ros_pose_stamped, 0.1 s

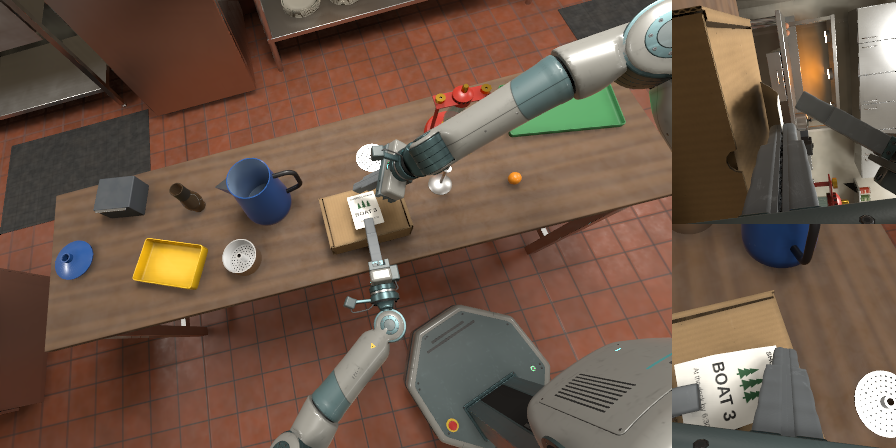R 692 106 144, 40 43 -81, 73 -68 0, 0. L 602 135 118, 92 -39 -7, 6 -2 100, 0. Base. Camera 374 276 911, 33 -8 -94, -52 -85 -11
right_pose: {position: {x: 0.6916, y: 0.1064, z: 0.1435}, orientation: {x: -0.872, y: -0.380, z: -0.284, w: 0.122}}
right_gripper: {position: 0.0000}
left_pose: {position: {x: 0.6015, y: 0.1349, z: 0.1175}, orientation: {x: 0.607, y: 0.406, z: 0.377, w: 0.570}}
left_gripper: {position: 0.0002}
base: {forward: 0.0000, left: 0.0000, turn_left: 0.000}

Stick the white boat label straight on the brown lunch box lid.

right_pose: {position: {x: 0.6916, y: 0.1068, z: 0.1168}, orientation: {x: -0.872, y: -0.380, z: -0.285, w: 0.122}}
left_pose: {position: {x: 0.6015, y: 0.1351, z: 0.1033}, orientation: {x: 0.607, y: 0.406, z: 0.377, w: 0.570}}
left_gripper: {position: 0.0000}
